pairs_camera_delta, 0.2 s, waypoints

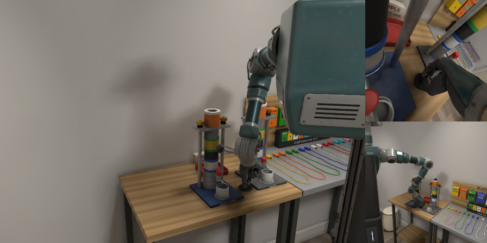R 255 250 1124, 0 96 28, 43 -26 87, 14, tips 15 31 124, 24 61 125, 6 59 125, -10 40 66, -21 39 60. Base. Camera 595, -1 -96 -29

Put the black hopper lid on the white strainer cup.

position x=+0 y=+0 z=+0 grip=-7 thumb thumb_x=+0 thumb_y=+1 thumb_z=+0 index index_x=+0 index_y=-5 index_z=+0 middle middle_x=+0 middle_y=-2 middle_z=+0 ring ring_x=+0 ring_y=+0 ring_z=-1 little little_x=+0 little_y=+0 little_z=+0 | base forward=+0 left=+0 turn_left=+0.0
